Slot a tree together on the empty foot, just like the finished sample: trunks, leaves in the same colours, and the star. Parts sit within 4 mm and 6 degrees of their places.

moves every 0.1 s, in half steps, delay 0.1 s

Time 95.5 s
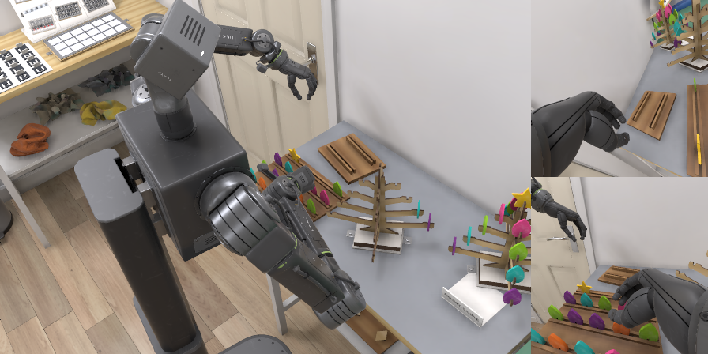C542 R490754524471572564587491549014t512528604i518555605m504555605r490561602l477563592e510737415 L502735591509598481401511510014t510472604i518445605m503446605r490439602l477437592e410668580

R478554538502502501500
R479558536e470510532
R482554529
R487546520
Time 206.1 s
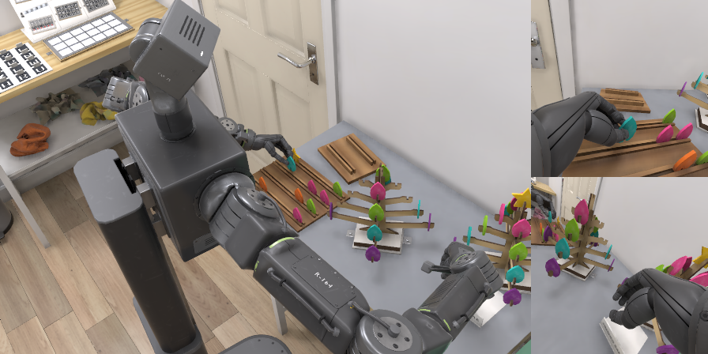C542 R569745434478596519538490592014t510528604i518554605m504554605r490561602l477563592e522681354 L487761551554564445425507434000t511467605i518454605m503455605r489439602l477437592e382698563

L547446437500536500500
L542456443500536500500
L541460445500536500500
L542464443500538500500
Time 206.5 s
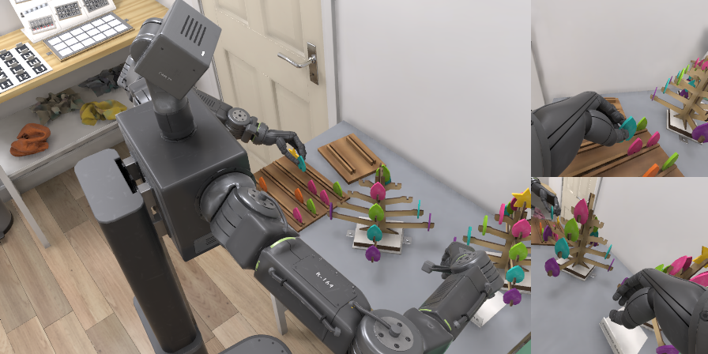C542 R569745434478596519538490592014t510528604i518554605m504554605r490561602l477563592e522681354 L495752540543564436414507450000t511467605i518454605m503455605r489439602l477437592e393690572

L545464440500540500500
L551464434500544500500
L554464429501548498500
L555466425503550499500e613478517
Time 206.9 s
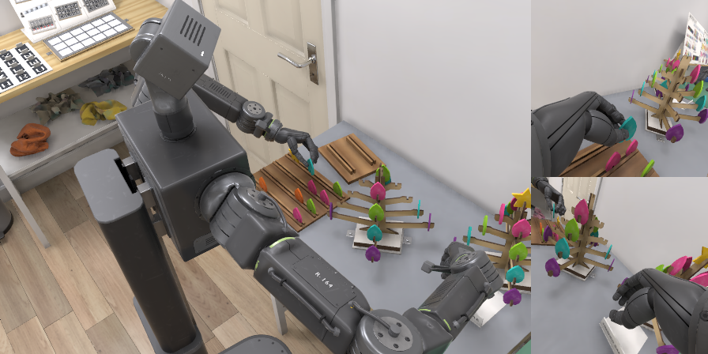C542 R569745434478596519538490592014t510528604i518554605m504554605r490561602l477563592e522681354 L502746530528563428405507469000t511467605i518454605m503455605r489439602l477437592e407686578

L558466420503550499500e616490507
L560468412502548501500e618496499
L558474408502542501500e617498492
L552480410500536500500e612502485
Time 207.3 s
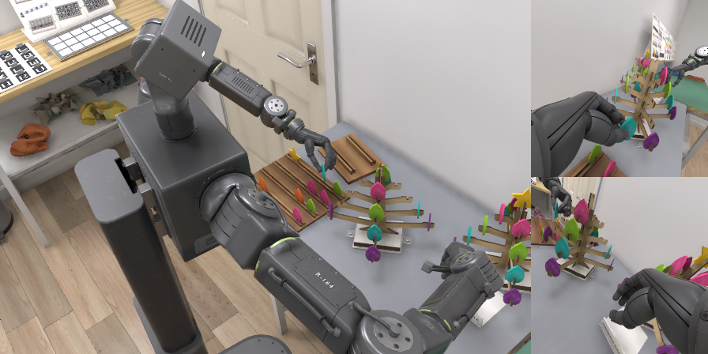C542 R569745434478596519538490592014t510528604i518554605m504554605r490561602l477563592e522681354 L513741516506563423400507499000t512467605i518454605m503455604r489439602l477437592e429684579

L542490416501526498500e595502482
L530498426
L518506440
L508510455500502500500
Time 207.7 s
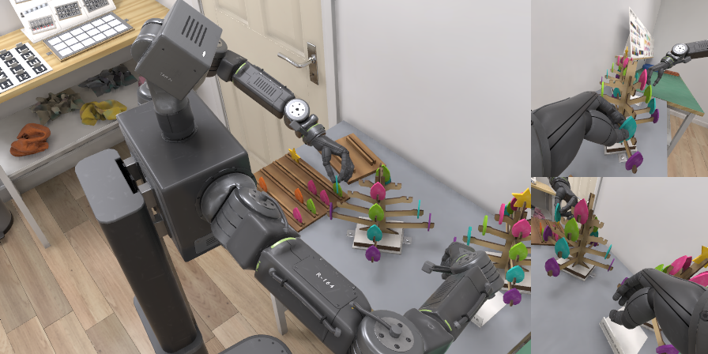C542 R569745434478596519538490592014t510528604i518554605m504554605r490561602l477563592e522681354 L519739504495564423401507513000t512467605i518454605m503455604r489439602l477437592e441684577

L502510471
L499506486
hold
hold
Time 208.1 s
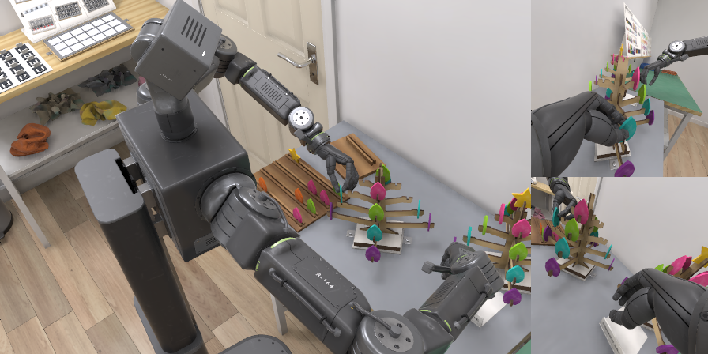C542 R569745433478596519538490592014t510528604i518554605m504554605r490561602l477563592e522680354 L520741498494564423401507514000t512467605i518454605m503455604r489439602l477437592e446684576

hold
L500500500497510501500
L502500501495522502500
L504500502493530501500
L503500504492532502500
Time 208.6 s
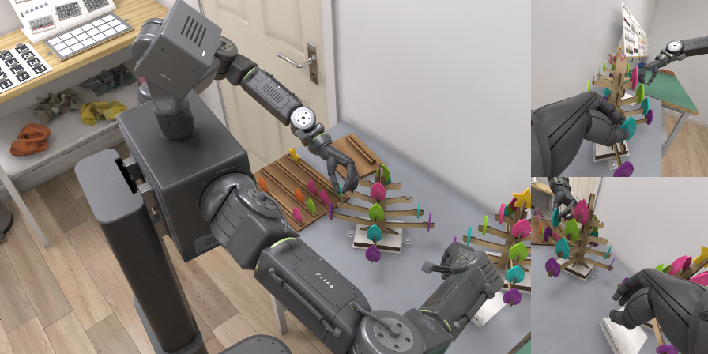C542 R569745433478596519538490592014t510528604i518554605m504554605r490561602l477563592e522681354 L520741497489562423402507520000t512467605i518454605m503455604r489439602l477437592e447688575

L501500503493524501500
hold
hold
hold
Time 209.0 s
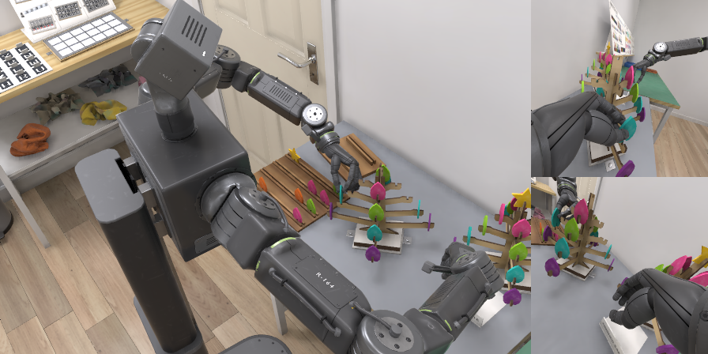C542 R569745434478596519538490592014t510528604i518554605m504554605r490561602l477563592e522681354 L521741498479560423405507531000t512467605i518454605m503455604r489439602l477437592e447692573

L497502501
L497508501e497516496
L497516501e497522494
L497520501
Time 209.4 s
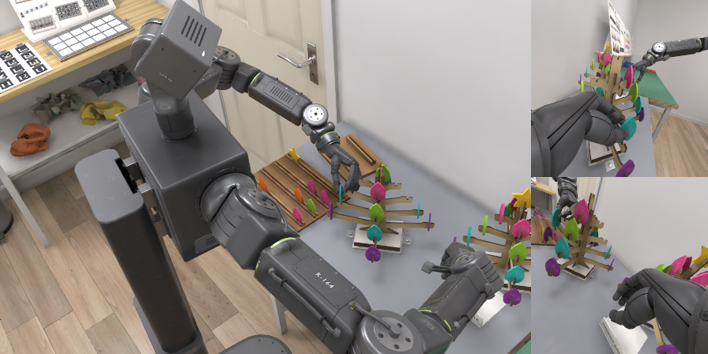C542 R569745433478596519538490592014t510528604i518554605m504554605r490561602l477563592e522681354 L521742498478559423406507532000t512467605i518454605m503455604r489439602l477437592e447693573

L497520501
L497522501
L498518499
L498516499
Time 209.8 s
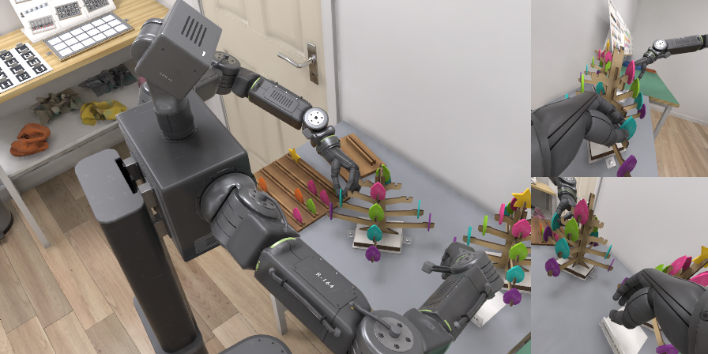C542 R569745433478596519538490592014t510528604i518554605m504554605r490561602l477563592e522681354 L521745498478559423406507532000t512467605i518454605m503455604r489439602l477437592e447696572

hold
L497504501
hold
hold
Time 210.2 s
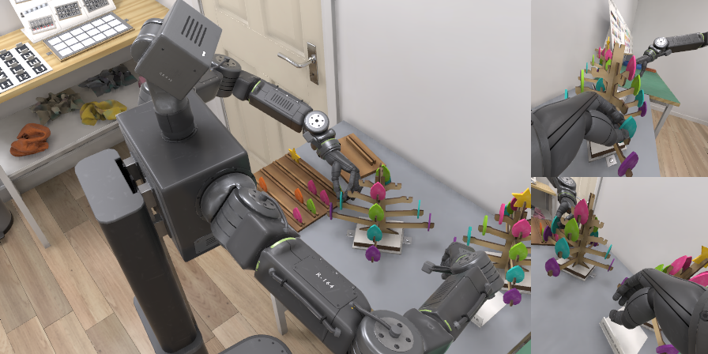C542 R569745433478596519538490592014t510528604i518554605m504554605r490561602l477563592e522681354 L521747498478559423406507532000t512467605i518454605m503455604r489439602l477437592e447697571

Lt499508500i500494500m500493500
Lt498514500i499494500
Lt499513499i499494500m500493499
Lt499506500i500494500m500493500
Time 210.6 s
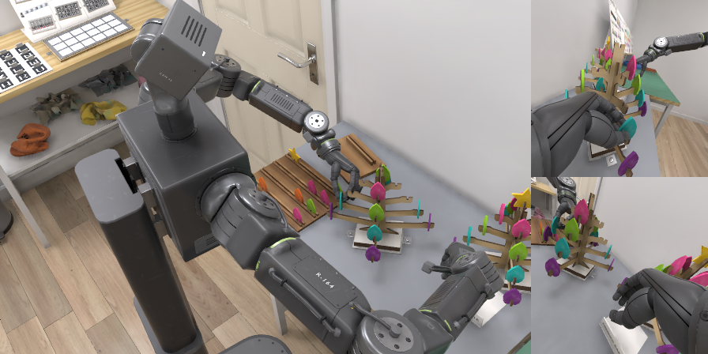C542 R569745433478596519538490592014t510528604i518554605m504554605r490561602l477563592e522681354 L521747498478559423406507532010t511473605i517450605m503451604r489439602l477437592e447697571

Lt500497500i501497500m500496501
Lt500494500
Lt501494500m501500501
hold
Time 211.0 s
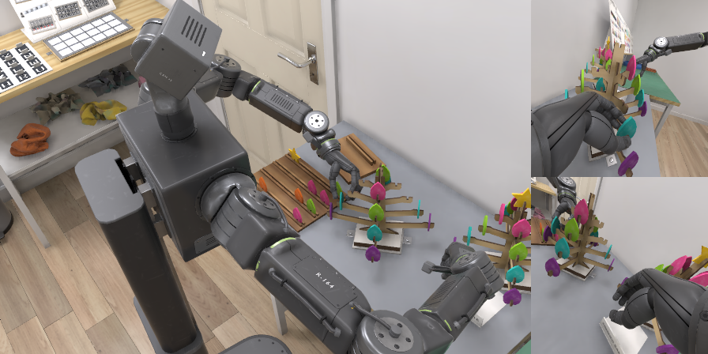C542 R569745433478596519538490592014t510528604i518554605m504554605r490561602l477563592e522681354 L521747498478559423406507532019t510476604i518445605m503445605r489439602l477437592e447697571

Lt500498500
hold
hold
L499488515
L497480532
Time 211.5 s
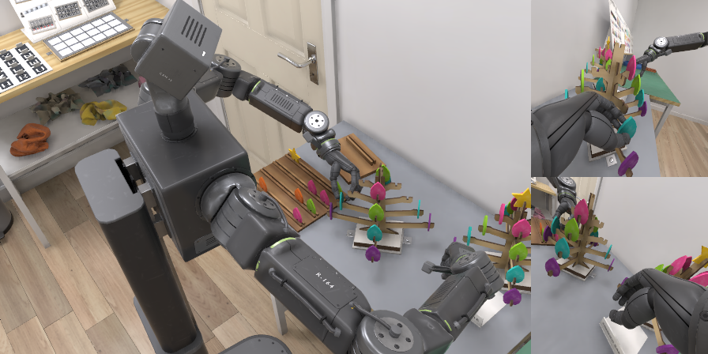C542 R569745433478596519538490592014t510528604i518554605m504554605r490561602l477563592e522681354 L521747498478559423406507532015t510473604i518445605m504445605r489439602l477437592e447697571

L489474551502492501500
L477476560503484499500
L465484558504472500500
L457492547504462500500
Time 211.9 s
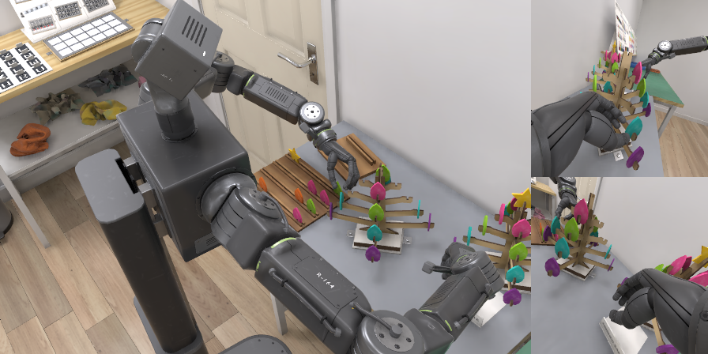C542 R569745433478596519538490592014t510528604i518554605m504554605r490561602l477563592e522681354 L519744505482560422404507527015t510473604i518445605m504445605r489439602l477437592e443695574

L454502535506454501500
L455506526506452501500
L456508520506450501500
L458508516506450501500e492422516
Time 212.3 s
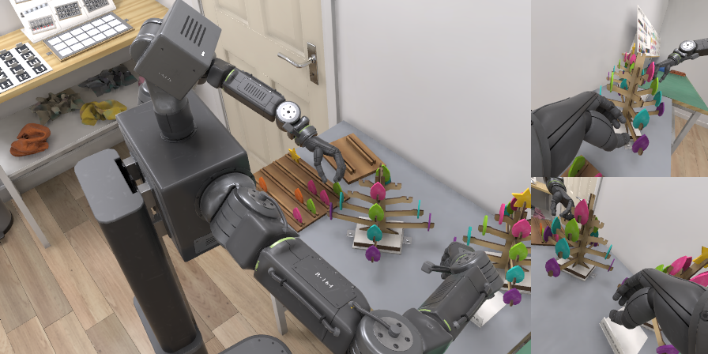C542 R569745434478596519538490592014t510528604i518554605m504554605r490561602l477563592e522681354 L513744511501563423400506503015t510473604i518445605m504445605r489439602l477437592e431689578

L459508514507450499500
L459510514507450499500
L458512516508450502500
L456514515508450502500e486496501
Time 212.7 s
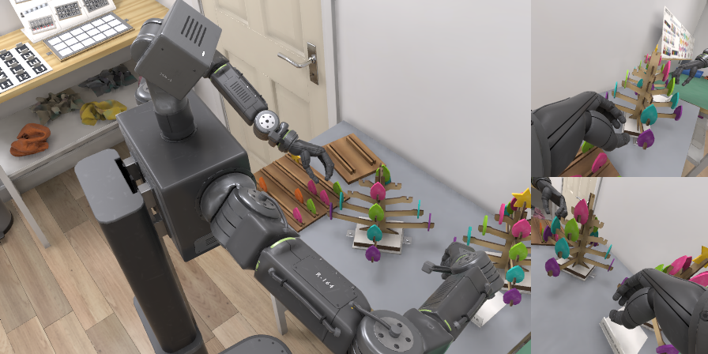C542 R569745434478596519538490592014t510528604i518554605m504554605r490561602l477563592e522681354 L508746513523565428403507476015t510473604i518445605m504445605r489439602l477437592e430678580

L454516514510450503500e470522500
L454518514510450503500e459546496
L451520515508450502500e454556494
L450522517508452502500e453558491
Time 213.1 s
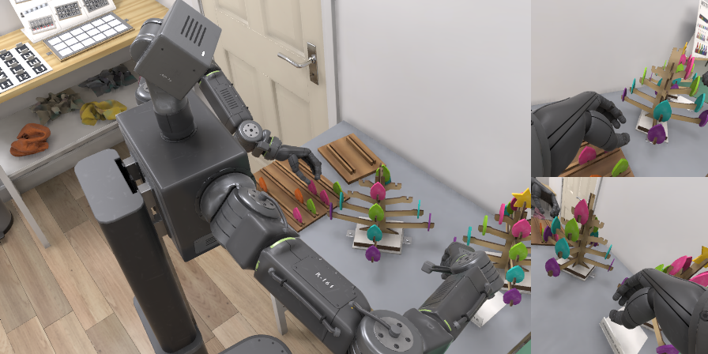C542 R569745434478596519538490592014t510528604i518554605m504554605r490561602l477563592e522681354 L502748516541569440414507450015t510473604i518445605m504445605r489439602l477437592e426679580

L448524522506460501500e449548489
L446528526504472500500e446532492
L450528526e444520491
L460524524e449508493
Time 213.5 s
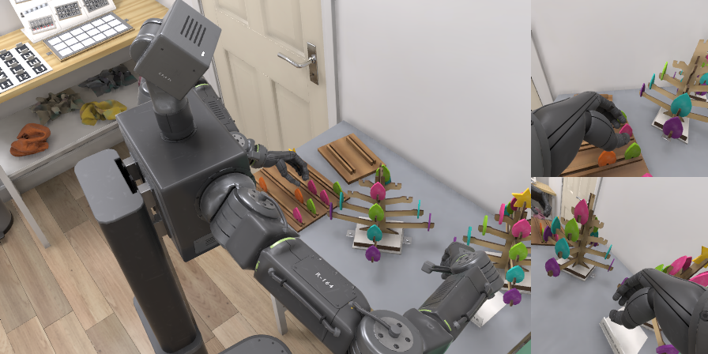C542 R569745434478596519538490592014t510528604i518554605m504554605r490561602l477563592e522681354 L494752520551571452426509434015t510473604i518445605m504445605r489439602l477437592e418687579

L474516516
hold
hold
hold
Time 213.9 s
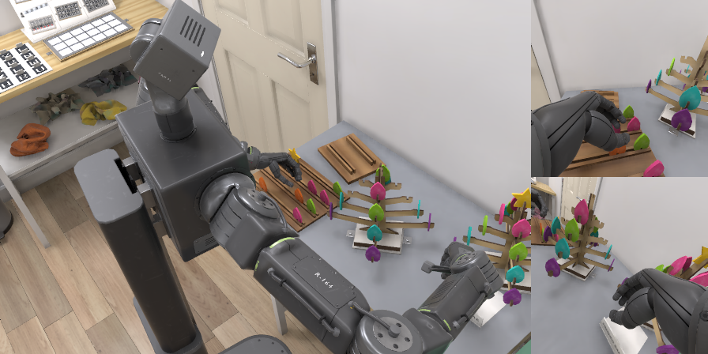C542 R569745434478596519538490592014t510528604i518554605m504554605r490561602l477563592e522681354 L490755523552571453427509432015t510473604i518445605m504445605r489439602l477437592e411688578

hold
L506512492
L516526483
L527544474499500502500
L533554468
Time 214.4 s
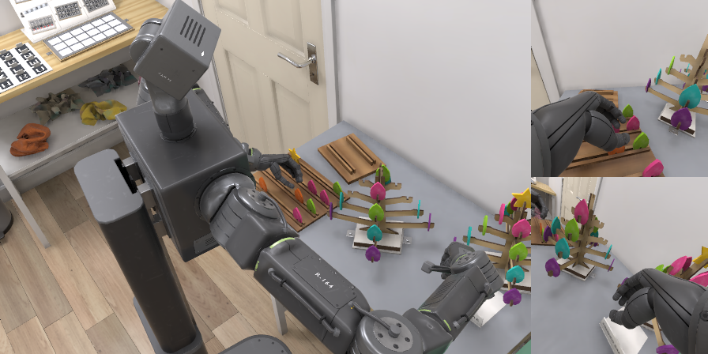C542 R569745434478596519538490592014t510528604i518554605m504554605r490561602l477563592e522681354 L491756522552571453427509433015t510473604i518445605m504445605r489439602l477437592e413690578

L532558469501498503500
L527556476
L517548482
L510536489
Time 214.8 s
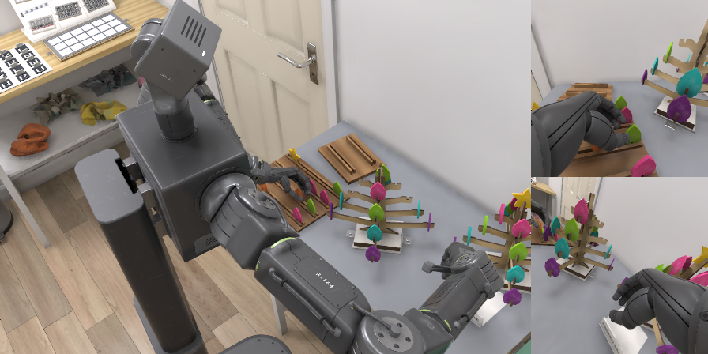C542 R569745434478596519538490592014t510528604i518554605m504554605r490561602l477563592e522681354 L497766517552572453427508432015t510473604i518445605m504445605r489439602l477437592e425699575

L504522493
hold
hold
hold
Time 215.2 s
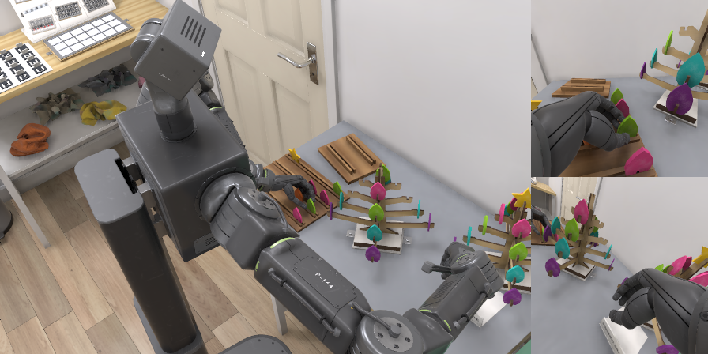C542 R569745434478596519538490592014t510528604i518554605m504554605r490561602l477563592e522681354 L498770516552572453427508432015t510473604i518445605m504445605r489439602l477437592e427701574

hold
Lt501492499i500506500m500507500
hold
Li500506500m500507500
Lt500498500i500504500m500503500
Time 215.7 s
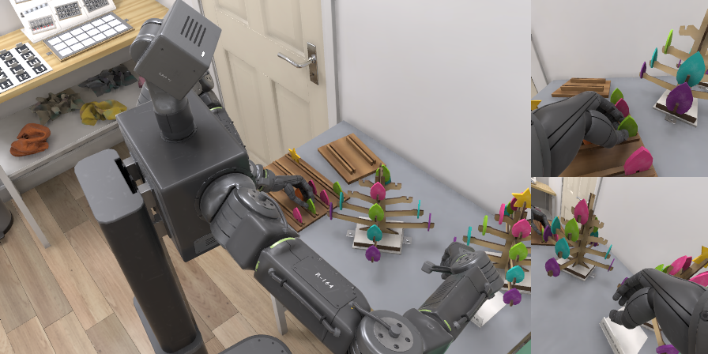C542 R569745434478596519538490592014t510528604i518554605m504554605r490561602l477563592e522681354 L498770515552572453427508432003t511466604i518450605m504451605r489439602l477437592e427701574

Lt500498500m500504499
Lt500497500m500505499
Lt501495499i499503500m500506498
Lt501493498
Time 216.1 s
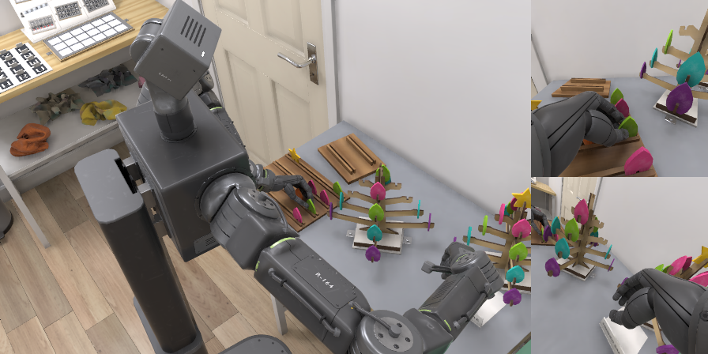C542 R569745434478596519538490592014t510528604i518554605m504554605r490561602l477563592e522681354 L498770516552572453427508432001t511466604i518452606m503453606r489439602l477437592e427701574

Lt501492497i499504499m500506497
Lt501491496i500504498m500506496
hold
hold
hold
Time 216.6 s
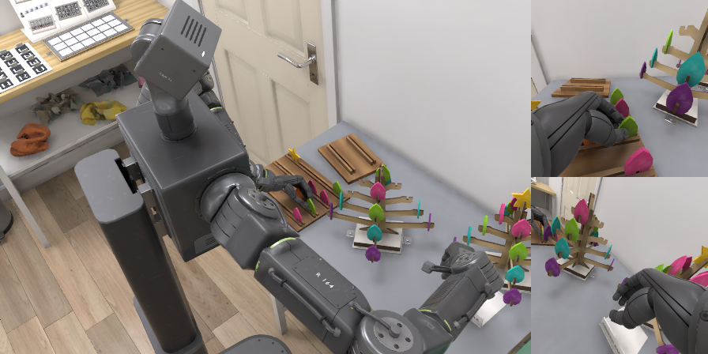C542 R569745434478596519538490592014t510528604i518554605m504554605r490561602l477563592e522681354 L498770515552572453427508432000t511466604i517453605m502453605r489439602l477437592e427701574

hold
L497496501
L497492501
L497488501
L498486499
L500482500
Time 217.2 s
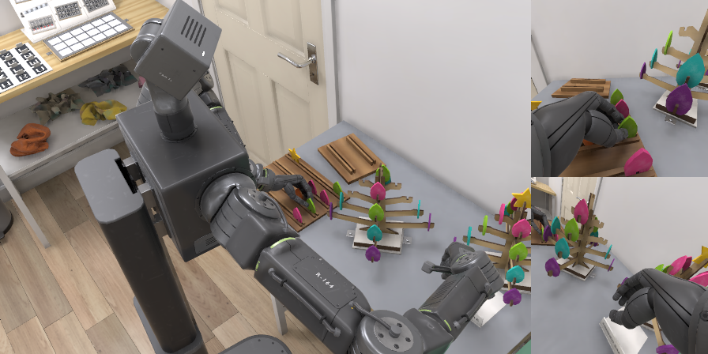C542 R569745434478596519538490592014t510528604i518554605m504554605r490561602l477563592e522681354 L498769516552572453427508432000t511466604i517453605m502453605r489439602l477437592e426701574

L500476500500502500500
L505456498500506500500
L512434495498512499500e500456518
L520422492498524499500
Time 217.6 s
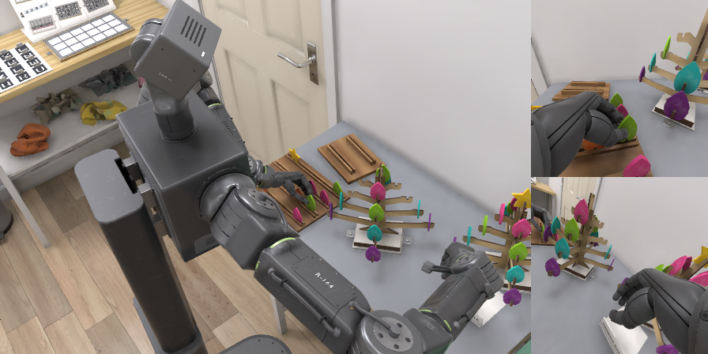C542 R569745434478596519538490592014t510528604i518554605m504554605r490561602l477563592e522681354 L499766515551572453426508433000t511466604i517453605m502454605r489439602l477437592e426699575

L528422490501536498500
L533430488501544498500
L537438486501548498500
L540444485498550499500
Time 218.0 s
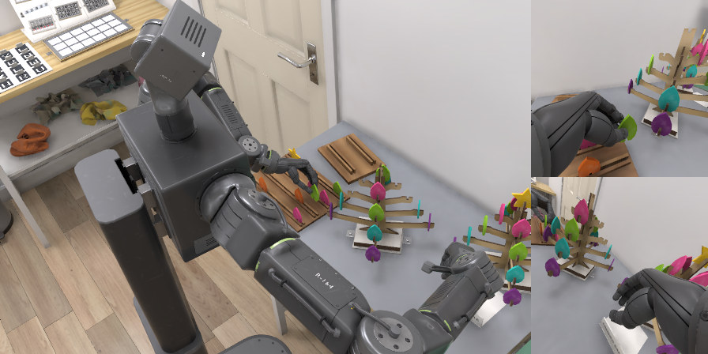C542 R569745434478596519538490592014t510528604i518554605m504554605r490561602l477563592e522681354 L503753513541572444415508448000t512466604i517453605m502454605r489439602l477437592e426687579

L540448485498552499500
L541450486498552499500
L541450486498550499500e555436499
L542448484500550500500e561434496
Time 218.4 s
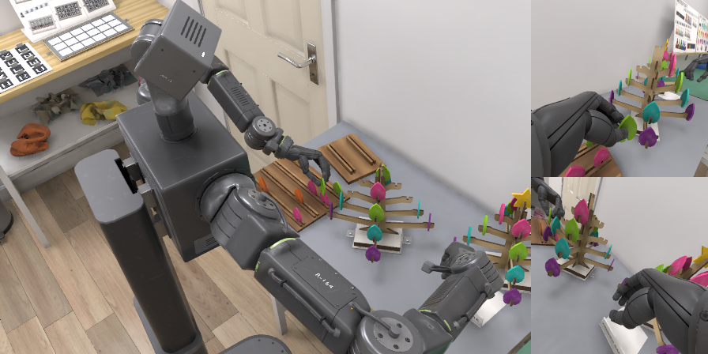C542 R569745434478596519538490592014t510528604i518554605m504554605r490561602l477563592e522681354 L509746511526571435405508471000t512466604i517453606m502454605r489439602l477437592e430681580

L543448482501550498500e566438492
L547444480501550498500
L551440477500548500500
L556438471502536501500
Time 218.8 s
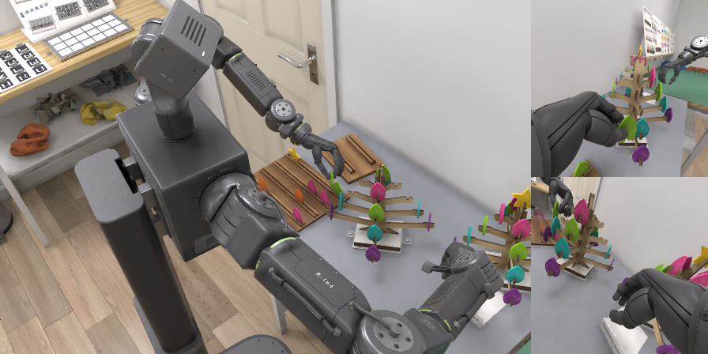C542 R569745434478596519538490592014t510528604i518554605m504554605r490561602l477563592e522681354 L516738508508571430400509498000t512466604i517453606m502454604r489439602l477437592e440671579

L555440464e564468477
L547460455500510500500
L533484450
L520504454
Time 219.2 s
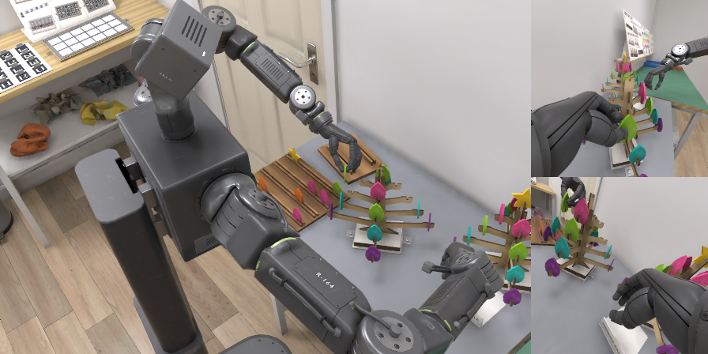C542 R569745434478596519538490592014t510528604i518554605m504554605r490561602l477563592e522681354 L524729503496571430401508514000t512466604i517453606m502454604r489439602l477437592e450665576

L508514464
L501514478
Lt499499500i500501499m502499501
Li500502499m502498502
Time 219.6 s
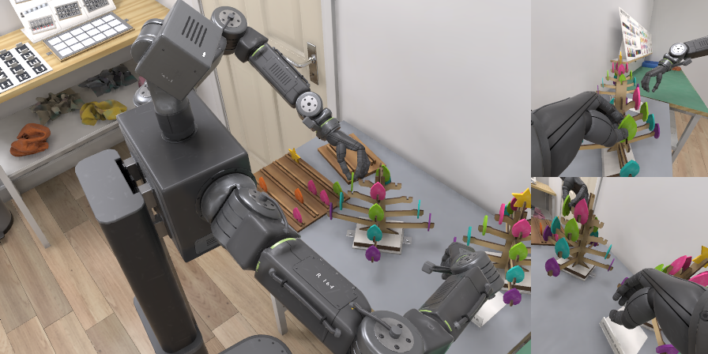C542 R569745433478596519538490592014t510528604i518554605m504554605r490561602l477563592e522681354 L527730496496571430401508514000t512466604i517453606m503454605r489439602l477437592e457666573

Lt499498500i500503499m502498502
Lt500496500i501504500
Lt501494499m500502499
L497498501501502498500t501493498m499504498
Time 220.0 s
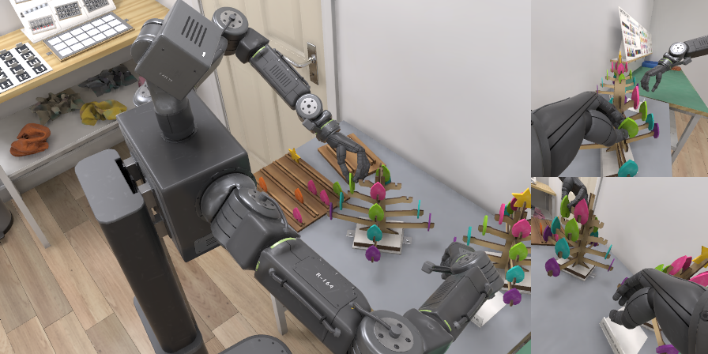C542 R569745433478596519538490592014t510528604i518554605m504554605r490561602l477563592e522681354 L527731496496571430401508514002t511466605i518453605m505451607r489439602l477437592e457666573

L500498500498510495500
Re501502503 L499498502498518492500e481560510
L498500504499518493500t500499499i498497500m499503498
Lt500499498i498494501m499504497
